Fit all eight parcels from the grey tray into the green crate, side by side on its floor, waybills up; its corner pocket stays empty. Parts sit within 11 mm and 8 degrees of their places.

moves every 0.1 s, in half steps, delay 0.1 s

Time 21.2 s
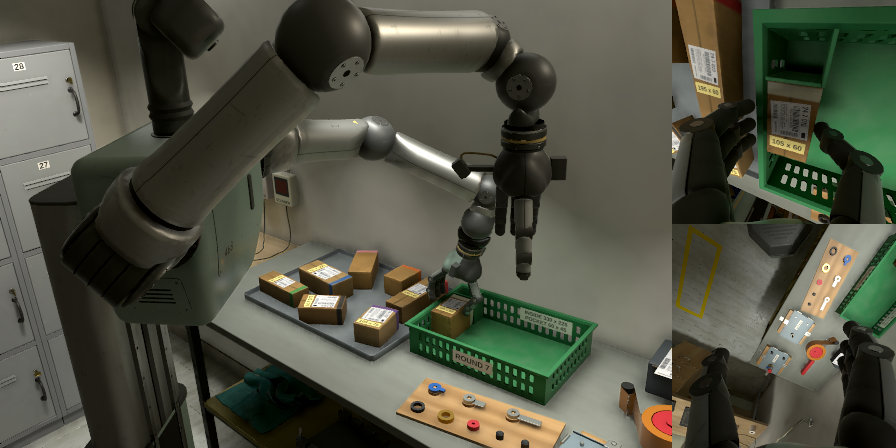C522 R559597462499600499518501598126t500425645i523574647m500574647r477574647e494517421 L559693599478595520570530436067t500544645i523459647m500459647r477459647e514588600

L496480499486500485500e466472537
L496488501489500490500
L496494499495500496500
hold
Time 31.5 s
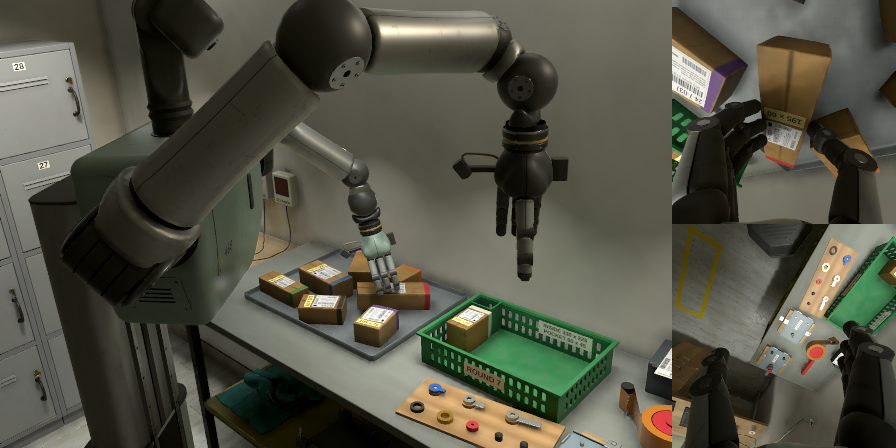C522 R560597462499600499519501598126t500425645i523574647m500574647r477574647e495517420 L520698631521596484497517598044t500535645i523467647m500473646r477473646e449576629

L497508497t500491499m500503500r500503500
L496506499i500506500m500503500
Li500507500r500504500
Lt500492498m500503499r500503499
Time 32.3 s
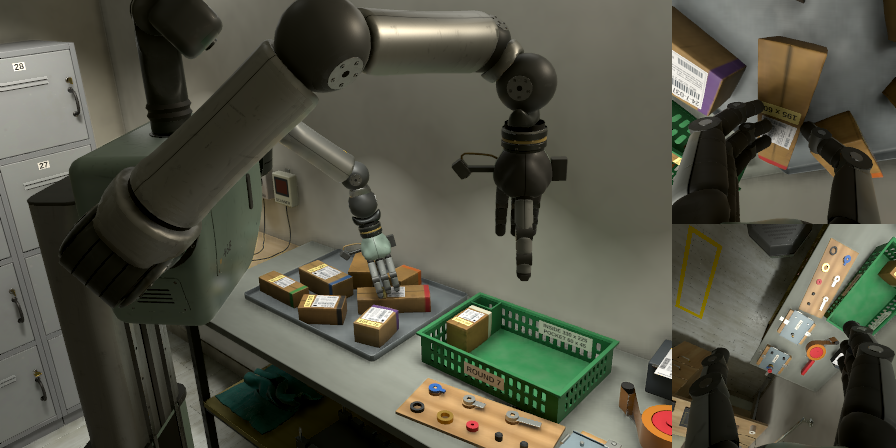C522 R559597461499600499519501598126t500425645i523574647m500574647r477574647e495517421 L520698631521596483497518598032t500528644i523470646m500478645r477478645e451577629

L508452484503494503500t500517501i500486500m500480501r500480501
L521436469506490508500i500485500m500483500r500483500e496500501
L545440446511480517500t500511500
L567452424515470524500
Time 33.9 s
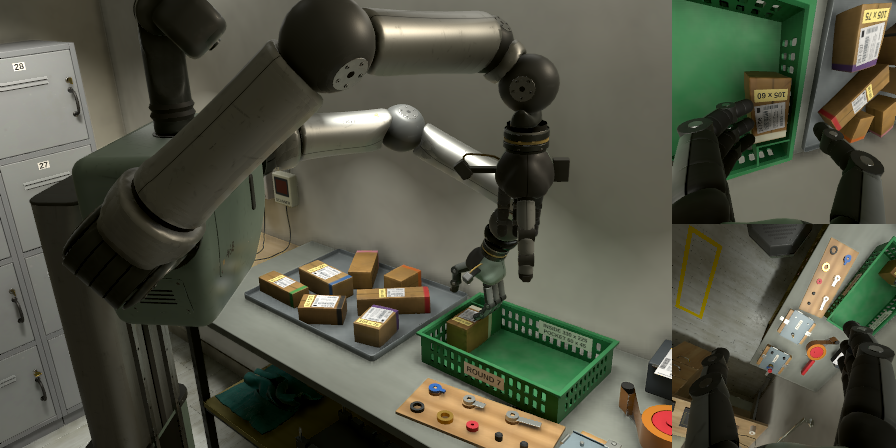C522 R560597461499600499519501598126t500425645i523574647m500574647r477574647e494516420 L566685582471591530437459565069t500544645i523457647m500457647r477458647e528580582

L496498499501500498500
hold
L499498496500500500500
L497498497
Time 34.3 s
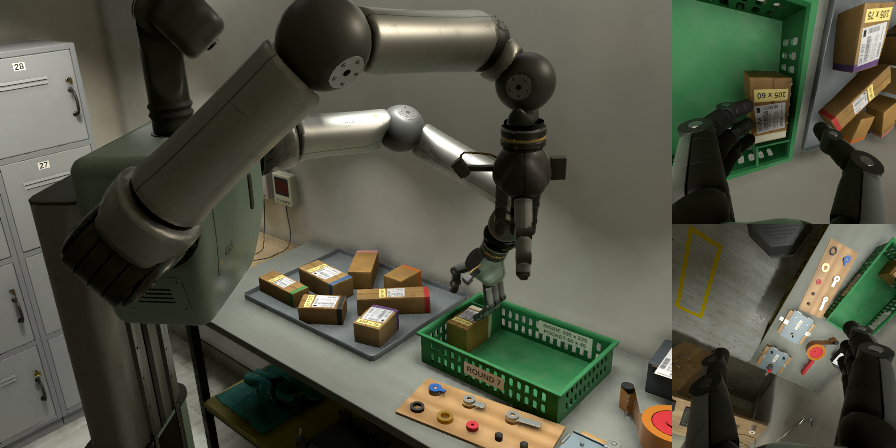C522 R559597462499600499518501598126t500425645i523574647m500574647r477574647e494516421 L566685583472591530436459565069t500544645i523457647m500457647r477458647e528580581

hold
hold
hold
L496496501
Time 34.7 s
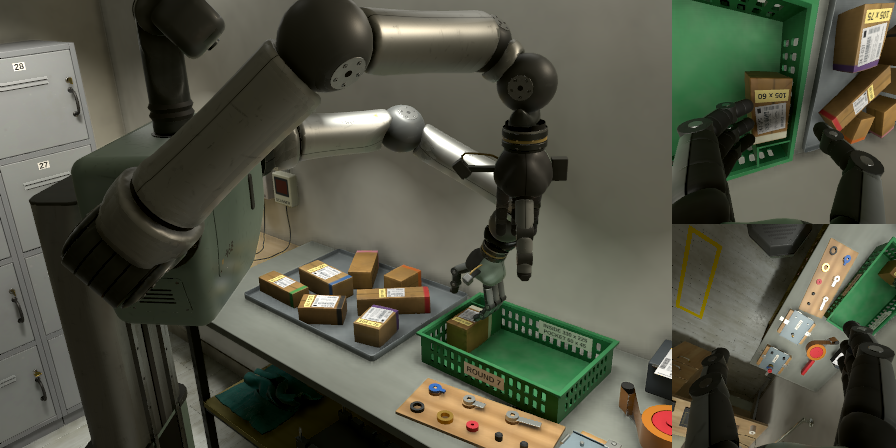C522 R559597462499600499519501598126t500425645i523574647m500574647r477574647e494517420 L566685583472591530436459565069t500544645i523457647m500457647r477458647e528580581

hold
hold
hold
hold
L510510497500502500500e514508471
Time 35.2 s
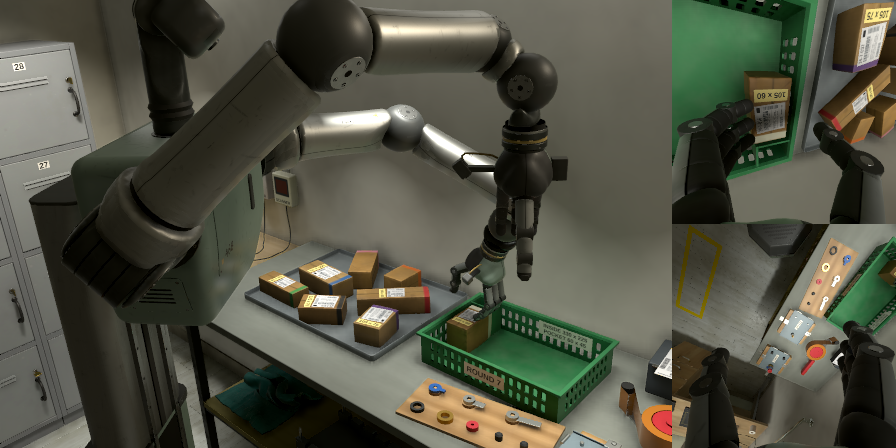C522 R559597461499600499519501598126t500425645i523574647m500574647r477574647e494517420 L566685583472591529436459565069t500544645i523457647m500457647r477458647e528580582

L520524497e521514452
L517530495e518522455
L506530496
L499524497
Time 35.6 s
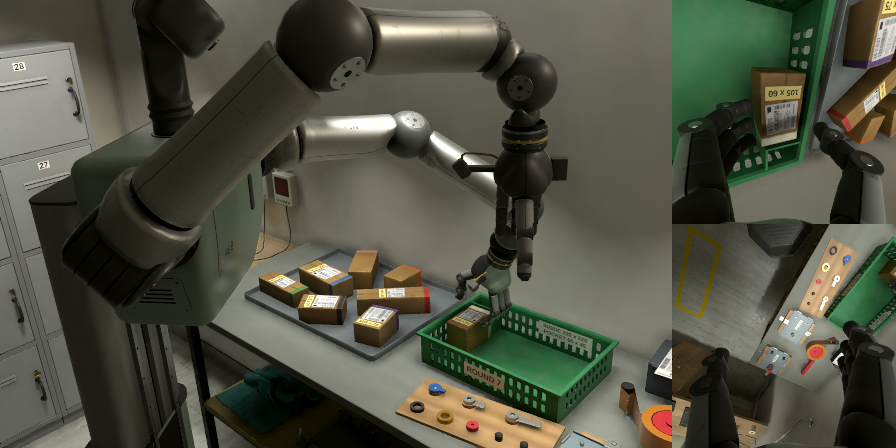C522 R559597461499600499519501598126t500425645i523574647m500574647r477574647e494517420 L569690582472591530437459566069t500544645i523457647m500457647r477458647e531582576

L496516501
L492504506
L487496508
L485492512
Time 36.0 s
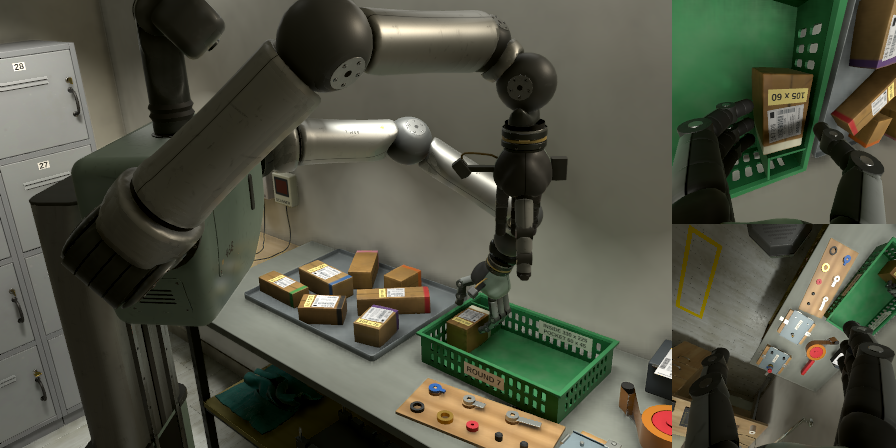C522 R559597462499600499518501598126t500425645i523574647m500574647r477574647e494517421 L569693583472591530437459566069t500544645i523457647m500457647r477458647e531585574

L485492514
L484494516
L483494517500498500500
L485496520500496500500
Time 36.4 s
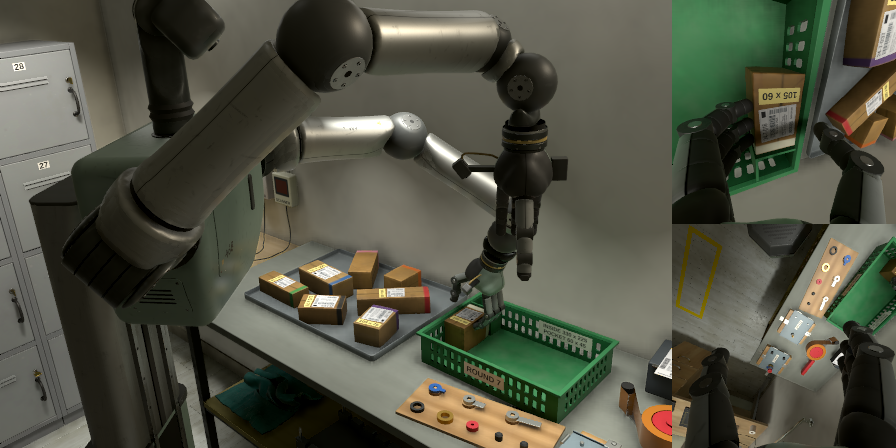C522 R559597461499600499519501598126t500425645i523574647m500574647r477574647e494517421 L566693586472591530437459566070t500544645i523457647m500457647r477457647e529583579

L485496520500496500500
L483496517
L486496516500496500500
L488496515m500501500
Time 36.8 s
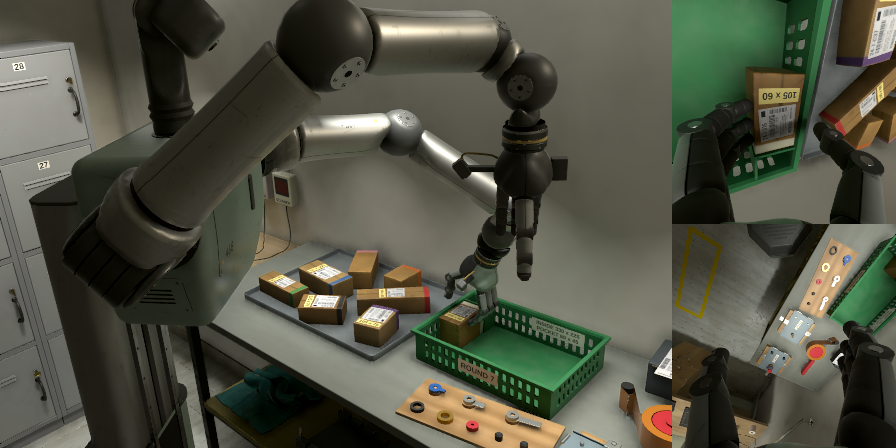C522 R559597462499600499519501598126t500425645i523574647m500574647r477574647e494517421 L563692591471591529435459565070t500544645i523457647m500456647r477456647e527582583

L490494511
L495480502497500497500r500502500
L499466496493500491500
L499468496486498485500
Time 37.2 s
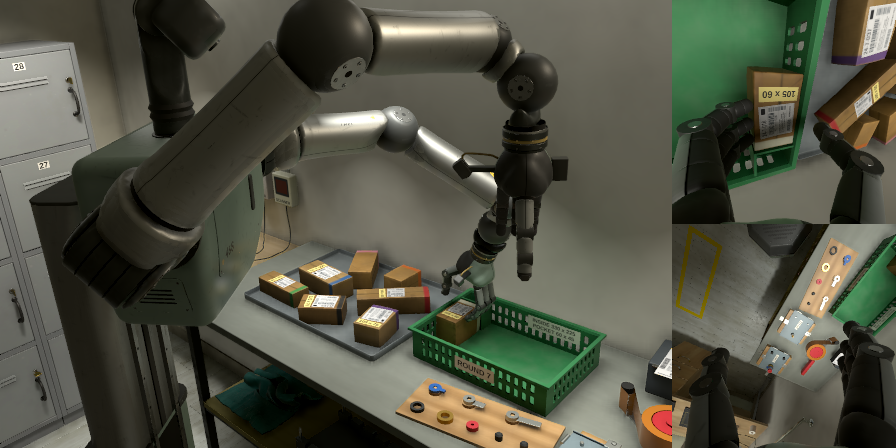C522 R560597461499600499519501598126t500425645i523574647m500574647r477574647e494517420 L563690592472592527434462564070t500544645i523457647m500457647r477457647e525581587

L496478499481498481500r500501500
L496486501488500487500r500499500
hold
hold
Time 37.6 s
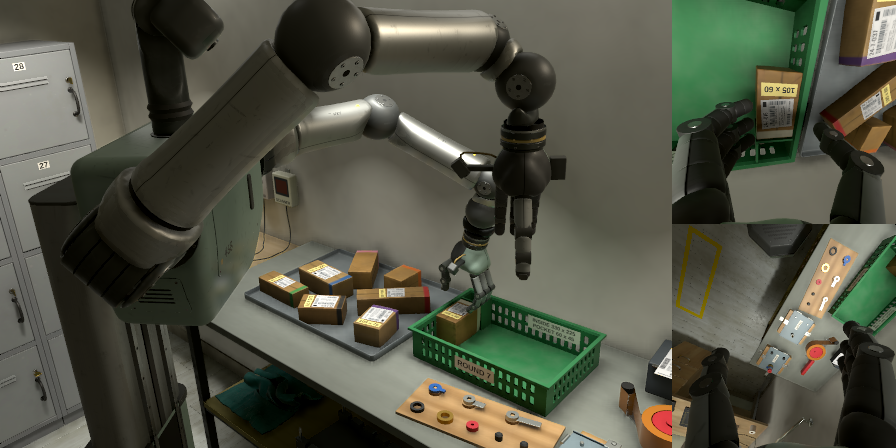C522 R559597462499600499518501598126t500425645i523574647m500574647r477574647e494517421 L563686592482597518430475567069t500544645i523457647m500457647r477457647e517577598

L499500496500500500500
L497496497t500502500i500499500m500499500r500499500
L493480502t500506500i500495500m500495500r500495500
L487462508498504499500m500494500e489478513
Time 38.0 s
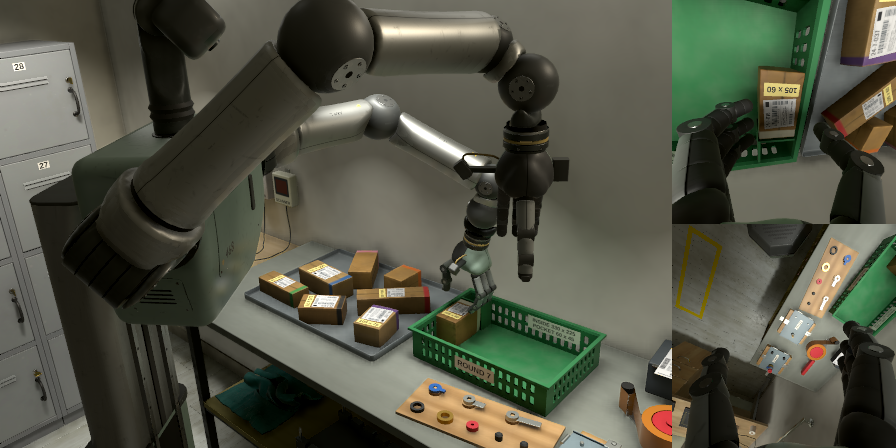C522 R560597461499600499519501598126t500425645i523574647m500574647r477574647e494517420 L563686592482597518430475567070t500545645i523456647m500457647r477457647e517576598

L467444529492518499500e459464545
L444436550488532498500i500498500m500498500r500498500e424468571
L428454566486542497500
L419474573485548495500r500499500
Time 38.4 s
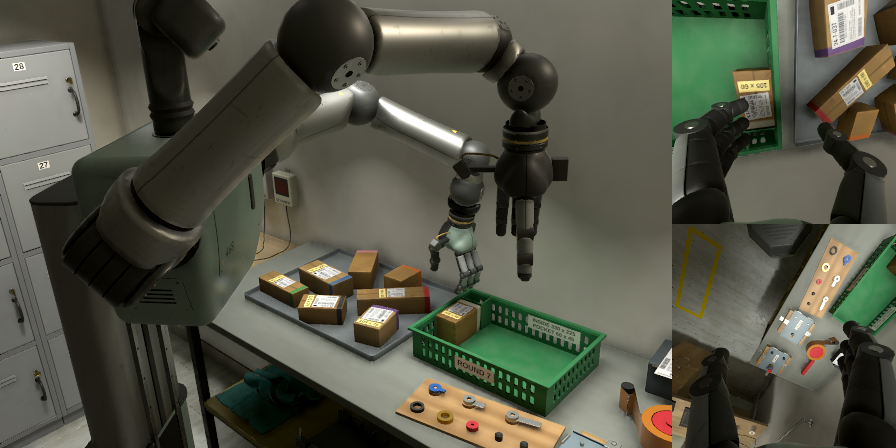C522 R559597461499600499518501598126t500425645i523574647m500574647r477574647e494517420 L555675600486598514443481580080t500549645i523452647m500452647r477452647e507570609

L416498576485550495500
L417514573485550495500
L420530570487548493500
L422544570488546492500
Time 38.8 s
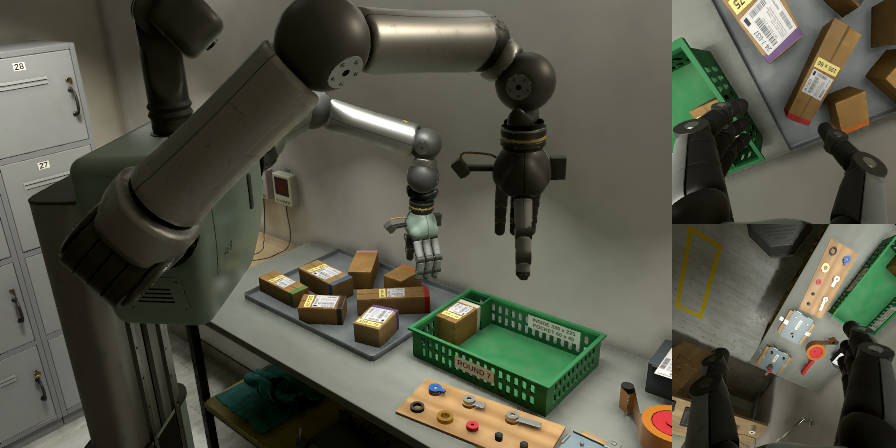C522 R559597462499600499519501598126t500425645i523574647m500574647r477574647e494517420 L537676616494600506475493597080t500550645i523452647m500452647r477452647e480574624

L434560562490540492500e426514517
L447568549494534494500
L469556527498520495500
L487538508
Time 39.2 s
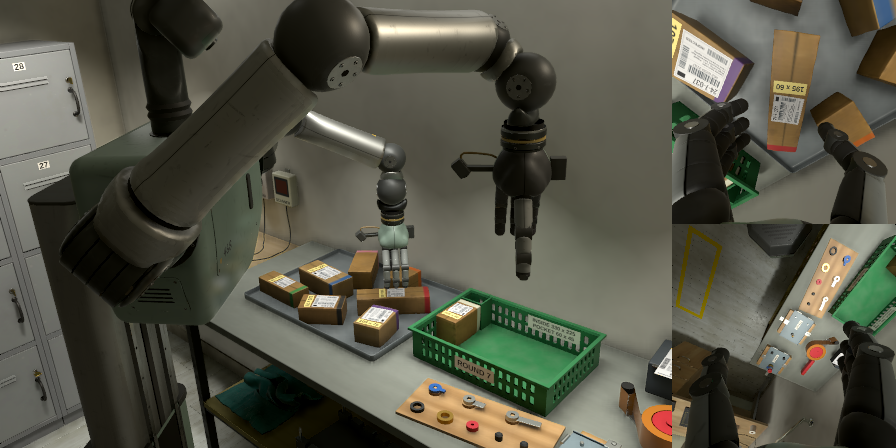C522 R559597462499600499519501598126t500425645i523574647m500574647r477574647e495517420 L524689628499600500502500600080t500550645i523452647m500452647r477452647e462579628

L496518499501502498500
hold
hold
hold
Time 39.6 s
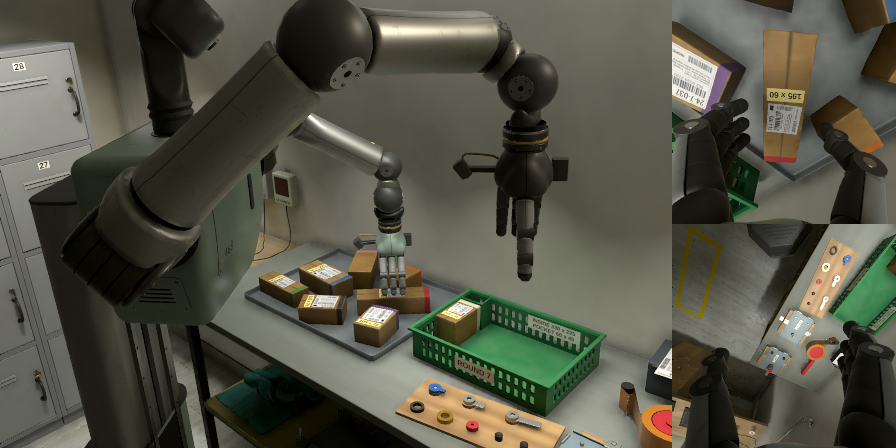C522 R560597461499600499519501598126t500425645i523574647m500574647r477574647e495517420 L524693629500600500504500600080t500550645i523452647m500452647r477452647e462579628

hold
hold
L501498496
hold
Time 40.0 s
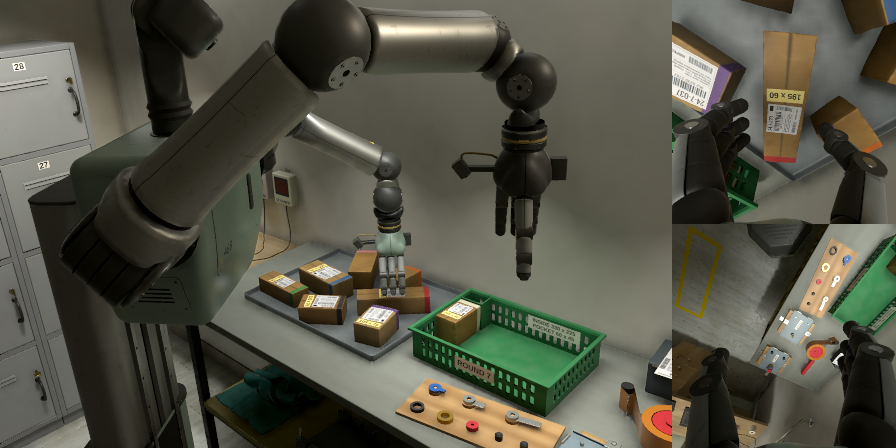C522 R559597462499600499519501598126t500425645i523574647m500574647r477574647e495517420 L524693629500600500504500600080t500550645i523452647m500452647r477452647e462579628

hold
hold
L495510496t500498500i500502500m500502500r500502500
L496526494t500495500i500505500m500505500r500505500
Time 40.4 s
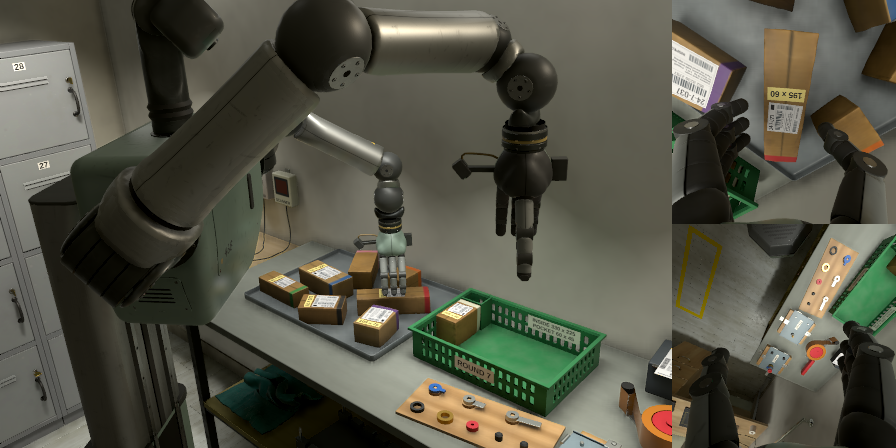C522 R559597462499600499519501598126t500425645i523574647m500574647r477574647e495517420 L524694628500600500504500600080t500550645i523452647m500452647r477452647e463579628

L497534497
L497532497i500505500m500505500r500505500
L497524497i500505500m500505500r500505500
L499514497500500500500t500498500i500505500m500505500r500505500
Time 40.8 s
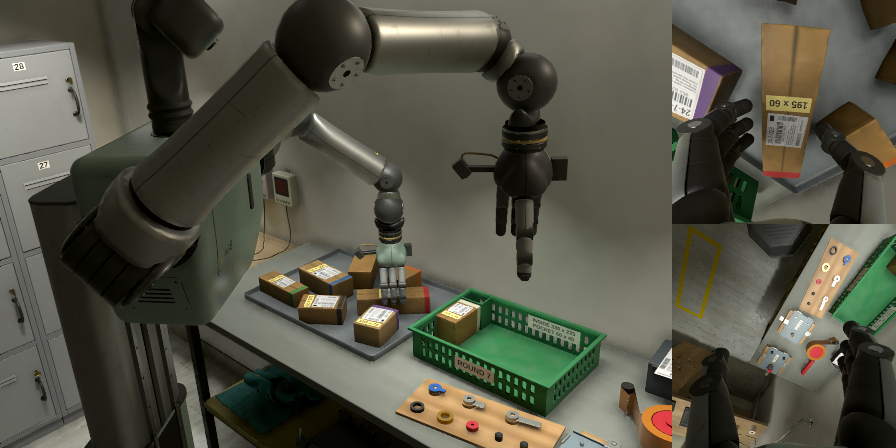C522 R559597462499600499519501598126t500425645i523574647m500574647r477574647e495517420 L524701628500600500504500600071t500546645i523457647m500457647r477457647e467579627

L496504499t500497500i500505500m500505500r500505500
Lt500495500i500505500m500505500r500505500
Lt500495500i500505500m500505500r500505500
Lt500495500i500505500m500505500r500505500
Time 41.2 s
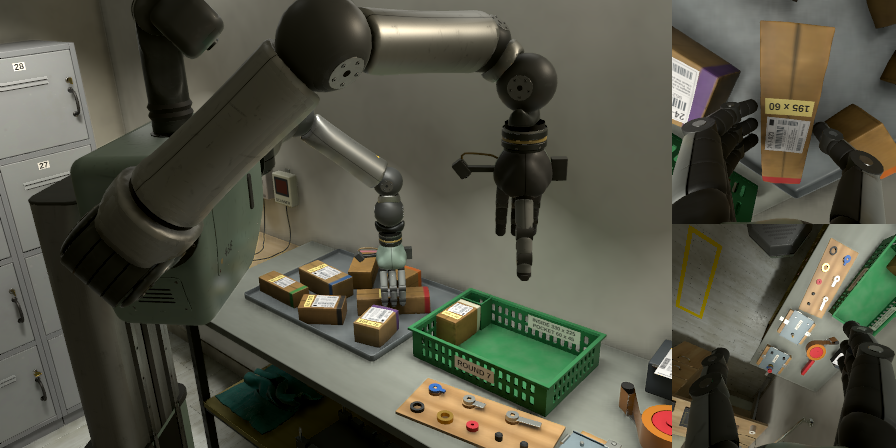C522 R559597462499600499519501598126t500425645i523574647m500574647r477574647e495517420 L524702628500600500504500600062t500543645i523463647m500462647r477462647e469579627

Lt500495500i500505500m500505500r500505500
Lt500495500i500505500m500505500r500505500
Lt500501500i500501500m500501500r500501500
Lt500495500i500502500m500502500r500502500
Lt500489498i500504499m500504499r500504499
Lt500485498i500506499m500506499r500506499
L498496499
L499482497t500486498i500508499m500508499r500508499
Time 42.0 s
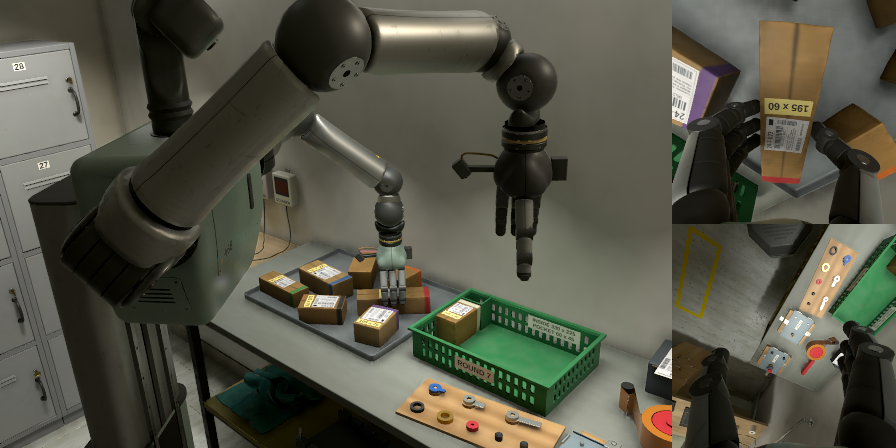C522 R559597462499600499519501598126t500425645i523574647m500574647r477574647e495517420 L524702628500600500504500600054t500538645i523467647m500467647r477467647e469579627

L499466497
L496456499
L496456499
L498470499
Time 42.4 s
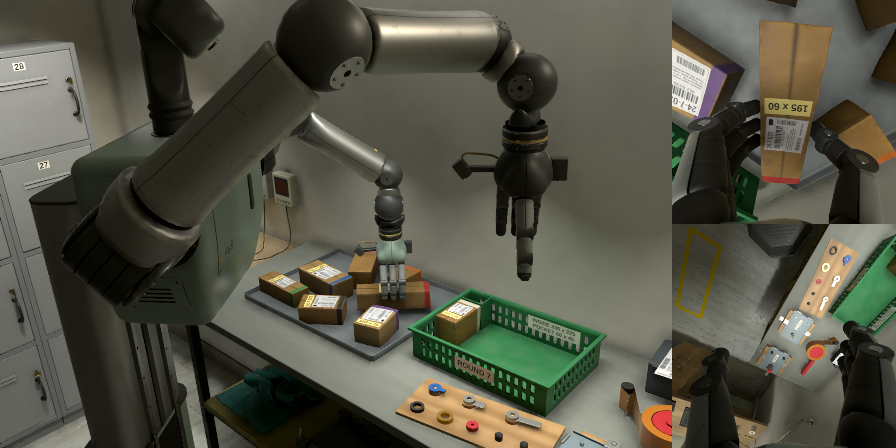C522 R559597462499600499519501598126t500425645i523574647m500574647r477574647e495517420 L524697628500600500504500600052t500537645i523467647m500467647r477467647e465579628

L499488497
hold
hold
L499480497
